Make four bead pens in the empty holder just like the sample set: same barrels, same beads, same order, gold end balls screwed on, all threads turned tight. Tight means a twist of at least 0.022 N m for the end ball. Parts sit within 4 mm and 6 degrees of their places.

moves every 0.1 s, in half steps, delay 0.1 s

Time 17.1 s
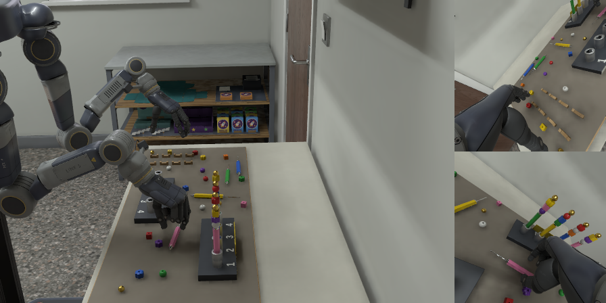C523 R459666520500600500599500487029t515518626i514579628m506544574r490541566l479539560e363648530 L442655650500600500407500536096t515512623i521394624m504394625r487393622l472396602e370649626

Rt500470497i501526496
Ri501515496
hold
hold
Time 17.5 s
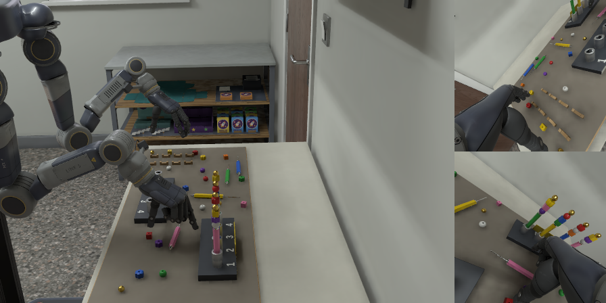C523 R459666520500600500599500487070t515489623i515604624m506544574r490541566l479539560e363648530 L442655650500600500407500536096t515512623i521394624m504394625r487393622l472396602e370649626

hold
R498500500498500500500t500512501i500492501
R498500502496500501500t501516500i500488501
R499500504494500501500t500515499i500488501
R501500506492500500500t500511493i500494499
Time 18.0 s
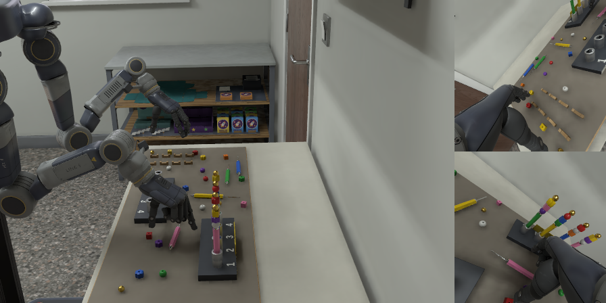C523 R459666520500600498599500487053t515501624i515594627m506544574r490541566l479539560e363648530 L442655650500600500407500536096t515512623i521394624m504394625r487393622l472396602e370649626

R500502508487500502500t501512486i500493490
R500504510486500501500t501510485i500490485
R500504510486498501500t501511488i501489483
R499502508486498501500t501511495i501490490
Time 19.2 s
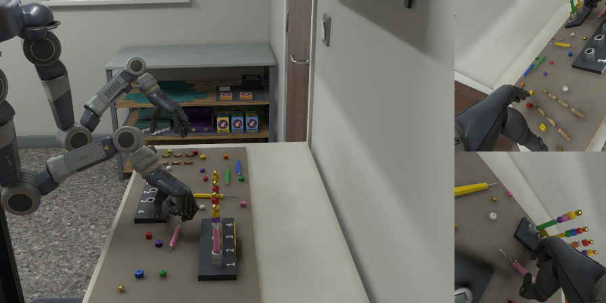C523 R460668525496594466599500488016t517524606i517567608m506544574r490541566l479539560e364648533 L442655650500600500407500536096t515512623i521394624m504394625r487393622l472396602e370649626

R499506506487500502500t500502500i500500499m499500500r500499500l500499500
R499508504490500500500l500499500
R499512504494500501500i500501500m500500501r500500501l500500501
R498514502
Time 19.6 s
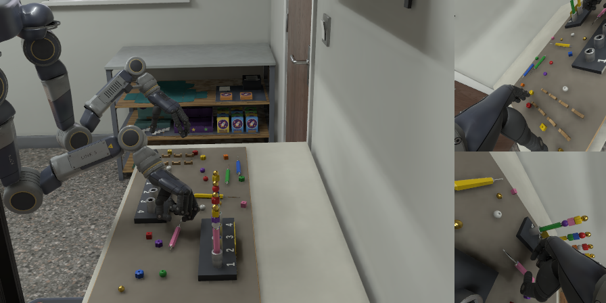C523 R460670526495591458599500488014t517526607i517567607m506544574r490540566l479538560e364648533 L442655650500600500407500536096t515512623i521394624m504394625r487393622l472396602e370649626

R498510500l500501500
R498506498
R498504498
hold
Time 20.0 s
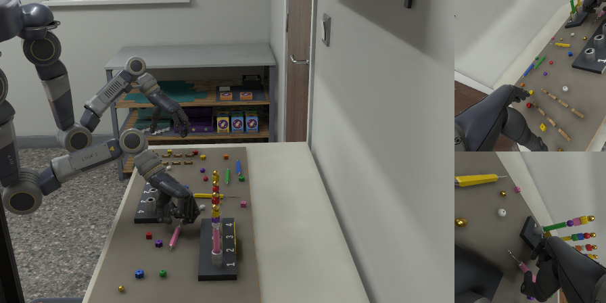C523 R460672526495591458599500488014t517527607i517567607m506544574r490540566l479539560e364648533 L442655650500600500407500536096t515512623i521394624m504394625r487393622l472396602e370649626

hold
hold
R498504500
R498512500
R498520500
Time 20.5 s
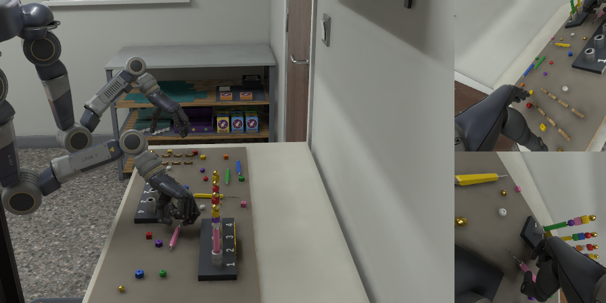C523 R460673526495591458599500488014t517527607i517567607m506544574r490540566l479539560e364648532 L442655650500600500407500536096t515512623i521394624m504394625r487393622l472396602e370649626

R498522498
R500518498
R500512500
R498506500
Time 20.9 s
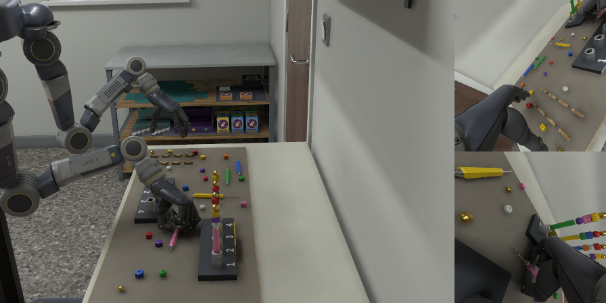C523 R460677526495591458599500488014t517527607i517567607m506544574r490540566l479539560e363648531 L442655650500600500407500536096t515512623i521394624m504394625r487393622l472396602e370649626

hold
Rt501500500
Ri500500501
Rt501504500i500496501
Rt501505500
Ri500495500
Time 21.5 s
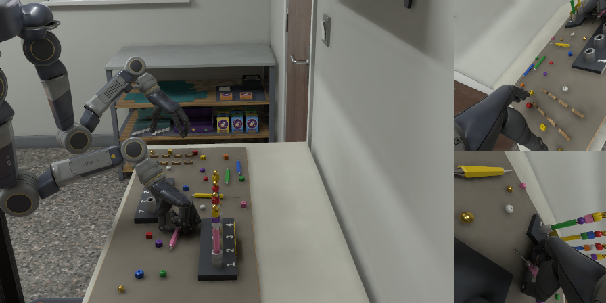C523 R460677526495591458599500488010t518530607i517566608m506544574r490540566l479539560e363648531 L442655650500600500407500536096t515512623i521394624m504394625r487393622l472396602e370649626

Ri501495500
Ri501495500
Rt500501500i501495500
Rt500502500i501495500
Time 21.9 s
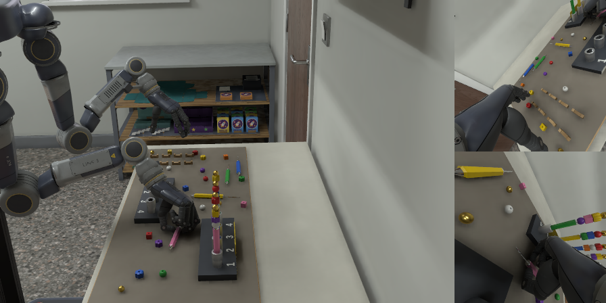C523 R460677526495591458599500488006t518532607i518562608m506544574r490540566l479539560e363648531 L442655650500600500407500536096t515512623i521394624m504394625r487393622l472396602e370649626

Rt500503500i501495500
Rt500503500i500495500
Rt500499499i500499499
Rt500501498i500497498m500500498r500500498l500500499
Rt501504497i501495497m500500497r500500497l501500497
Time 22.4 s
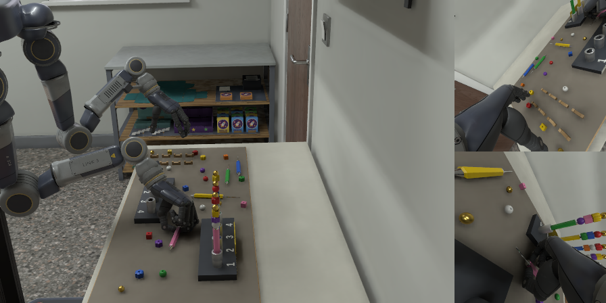C523 R460677526495591458599500488004t518533606i518559607m506544574r490541566l479539560e363648531 L442655650500600500407500536096t515512623i521394624m504394625r487393622l472396602e370649626

hold
R496498499t501506498i501495498m500500497r500500497
R496494499m500500497r500500497l501500498
R498484500t500504499i501495499m500500497l500500498
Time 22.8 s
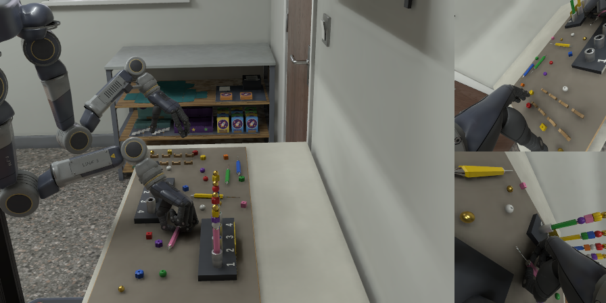C523 R460677526495591458599500488002t518534606i519558607m506544570r490540562l479539557e363648531 L442655650500600500407500536096t515512623i521394624m504394625r487393622l472396602e370649626

R498474502502500500500t500502499i500497499m500500497r500500497l500500498
R496466509508500500500t500501499i500498499m500500497r500500497l500500498
R492460519514498499500r500501498l500501498
R489460528523498498500t500502499
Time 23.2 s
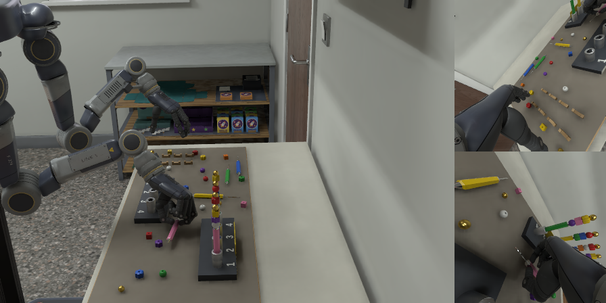C523 R459670529496593463599500489002t518534606i518558608m507544567r491540559l479540554e364648533 L442655650500600500407500536096t515512623i521394624m504394625r487393622l472396602e370649626

R485462538529498499500l500501500
R484464544533498498500
R483466546537498499500
R483468548539498499500
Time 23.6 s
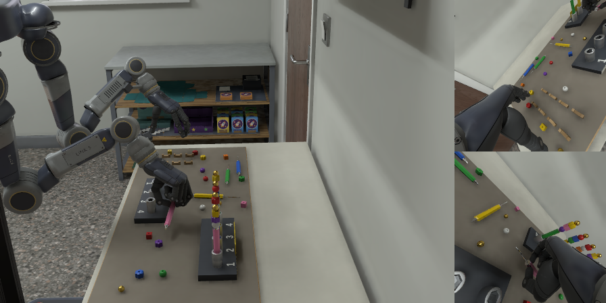C523 R456663539497599487600501491002t518534606i518558608m507544566r491541559l479541554e364648534 L442655650500600500407500536096t515512623i521394624m504394625r487393622l472396602e370649626

R483468548537498499500
R483468548537498499500
R483468548537498499500
R481470545537498499500e491500502
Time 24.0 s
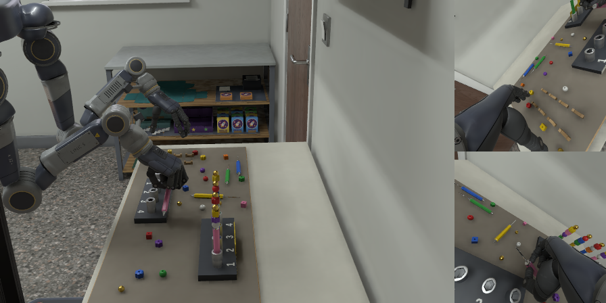C523 R453656551499599515600502493002t518534606i518558607m507544566r491541559l479541554e363648534 L442655650500600500407500536096t515512623i521394624m504394625r487393622l472396602e370649626

R481470545537498499500e488500500
R483470548537498497500e489502494
R483470548539498497500
R483472548539498499500
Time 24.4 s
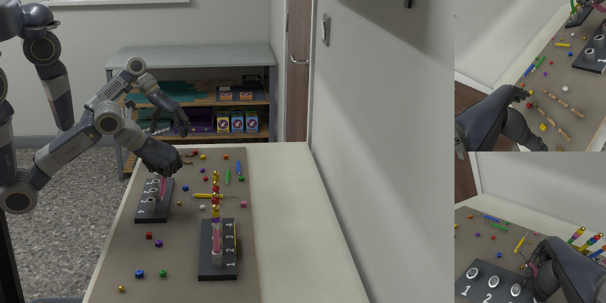C523 R449649563500590543600502495002t518534606i518558607m507544566r491541559l479541554e360648532 L442655650500600500407500536096t515512623i521394624m504394625r487393622l472396602e370649626

R483474548537498499500
R483478548537498499500
R483482548537498499500
R483484548537498497500
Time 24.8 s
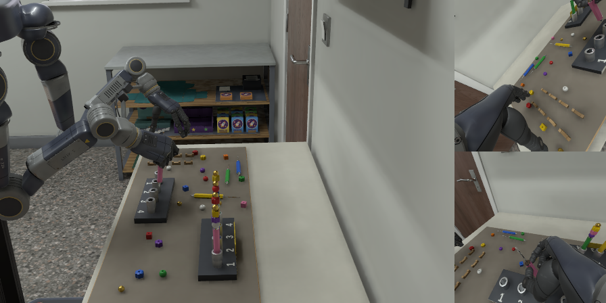C523 R446643575500575566600502497002t518534606i518558607m507544566r491541559l479541554e357649526 L442655650500600500407500536096t515512623i521394624m504394625r487393622l472396602e370649626

R483488550537498497500t500503499i501496499r499501500
R483494550537496499500i501496498l500500499
R483496546537498499500t500504499i501495498m500501498r499501499
R485500538531500498500t501505498i501495497r500501498l500501498
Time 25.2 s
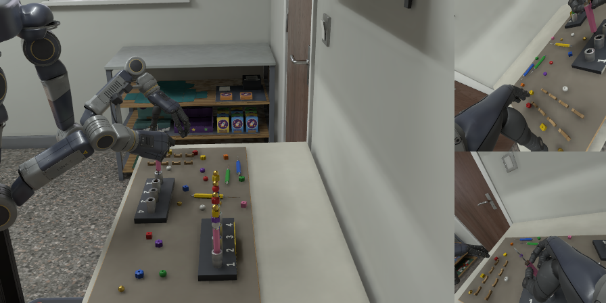C523 R443641587500554584600501500002t518534606i519558608m507544566r490542559l478541553e353650514 L442655650500600500407500536096t515512623i521394624m504394625r487393622l472396602e370649626

R486504530523498498500t501506497i501494497m500501498
R492506519514498499500t501505498i501495498m500500498r500501498
R494506509508500500500t500503499i500497499m500500499
Rt500502499m500500501r500500501l501499501
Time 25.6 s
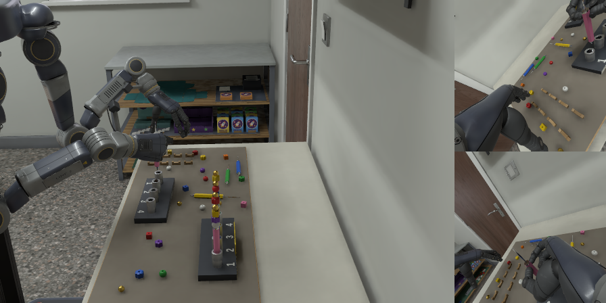C523 R441642592499543590600500501002t518534606i519558608m507545563r490543557l478542552e352649508 L442655650500600500407500536096t515512623i521394624m504394625r487393622l472396602e370649626

R498500500502500500500
Rm500499503r500499502
Rl500500501
R498498500500500498500
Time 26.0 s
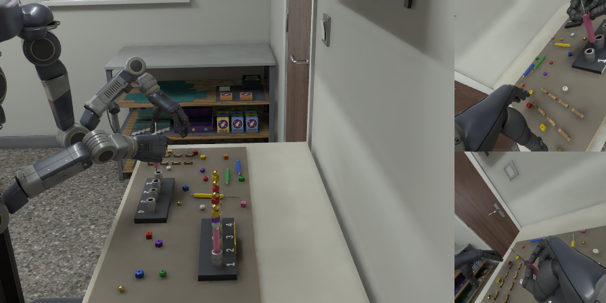C523 R441642592499542591600501501002t518534606i518557608m507544566r490542558l479541553e352649507 L442655650500600500407500536096t515512623i521394624m504394625r487393622l472396602e370649626

R498500500504500499500
R496504499513500498500
R496506499521500498500
R498510498523500496500
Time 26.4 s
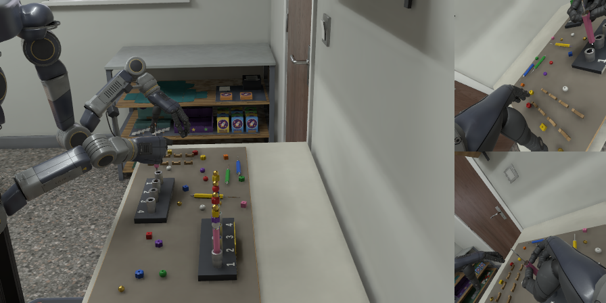C523 R441642592500534594600499501002t518534606i518557608m507544566r490542559l478541553e351648503 L442655650500600500407500536096t515512623i521394624m504394625r487393622l472396602e370649626

R498514498519502497500e503492464
R498518498513502498500
R498522498506500499500
R498524498
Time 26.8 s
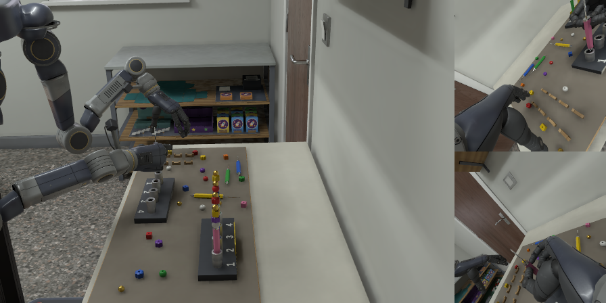C523 R441646592501524597600498500002t518534606i518557608m507544566r490542559l478541553e352647497 L442655650500600500407500536096t515512623i521394624m504394625r487393622l472396602e370649626

R498526500
R498526500
R498520498
R498512500
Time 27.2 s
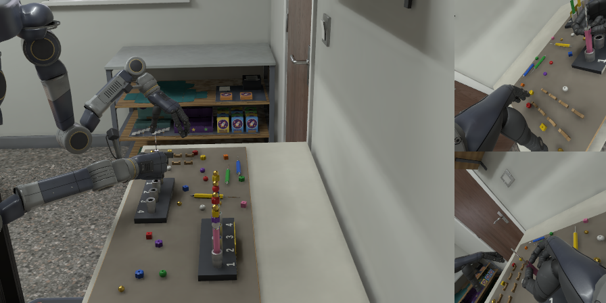C523 R441651592501524597600498500002t518534606i518558608m507544566r490542559l478541553e353647495 L442655650500600500407500536096t515512623i521394624m504394625r487393622l472396602e370649626

R498508500
hold
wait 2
Lm500501500
Li498500500m500515500r500508501l500501501
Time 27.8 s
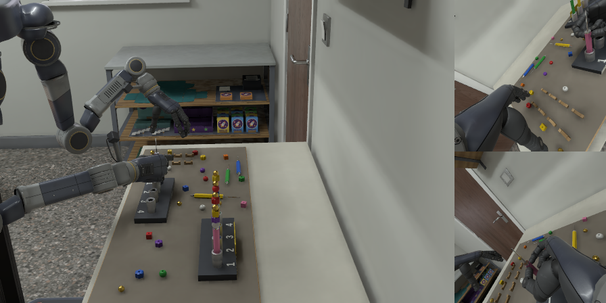C523 R441653592501524597600498500002t518534606i518558608m507544566r490542559l478541553e353647495 L442655650500600500407500536096t515512623i521394624m504394625r487393622l472396602e370649626

Li496500500m500547485r500538496l502520507
Li495500500m501556465r502563471l505552499
Lm502544453r502555450l507563472
Li498500500m502519463r502529451l505543452
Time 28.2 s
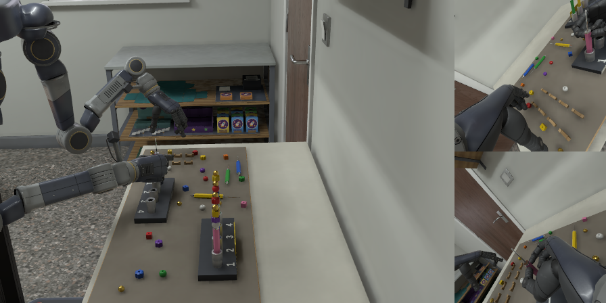C523 R441653592501524597600498500002t518534606i518558608m507544566r490542559l478541553e353647495 L442655650500600500407500536077t515512623i517395624m505446602r488445608l475432608e370649626

Lr501506471
Ll500500480
Lm500500498r501499497
Rt500501500i500499499 Lt500492501i499508501l501500498
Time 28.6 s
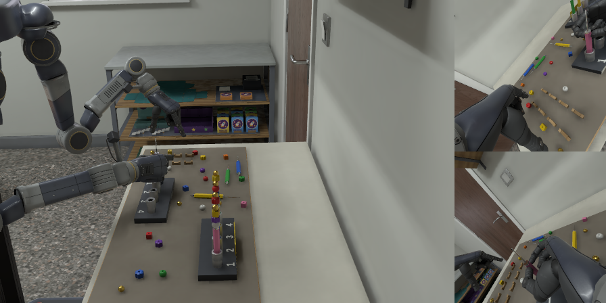C523 R441653592501524597600498500002t518534606i518558608m507544566r490542559l478541553e353647495 L442655650500600500407500536072t515512623i516395624m506456575r490460567l478461561e370649626

R498498500t499500500i500499500 Lt500488501i499511501r500500499
Rt500498500i500502500 Lt500487501i500512501
Rt500497501i499503500 Lt500489498i500513492
Rt500495501i499504500 Lt500489492i500513487
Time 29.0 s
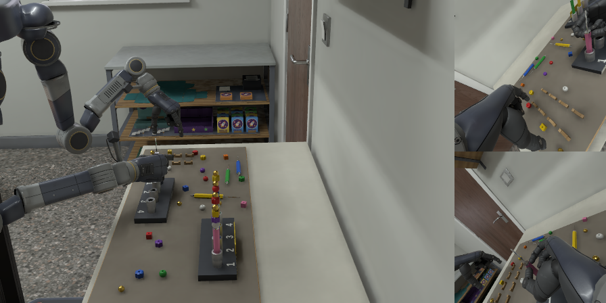C523 R441652592501524597600498500004t517533606i518558608m507544566r490542559l478541553e353647495 L442655650500600500407500536053t515500624i515407625m506456574r490460566l479461560e370649626

Rt500493501i499509500m500500503r500500502l500499502 Lt501486483i501513483
Rt500495500m500500505l501498503 Li501510489
Rt500498499m500500506 Lt501490489i502510495
Rm500500505r500500502l501499503 Lt500490496i501510499
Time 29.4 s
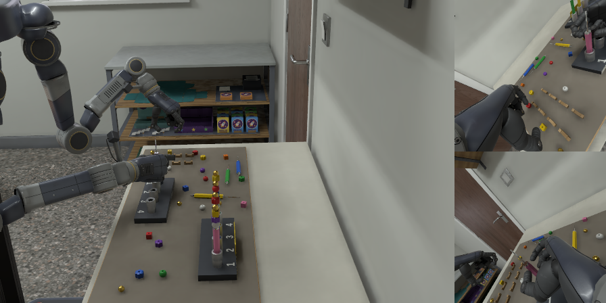C523 R441652592501524597600498500015t517526607i517567608m507544570r490542561l479539555e353647495 L442655650500600500407500536029t517485609i516424608m506456574r490460566l479461560e370649626

Rl500500502 Lt501490499i501505500
Rr500500502l500500502 Lt501490500i501505500
Rr500500502l500500502 Lt500498500i500502499
Rr500500502 Lt499499498i501508497m500500498r500499498l500500498
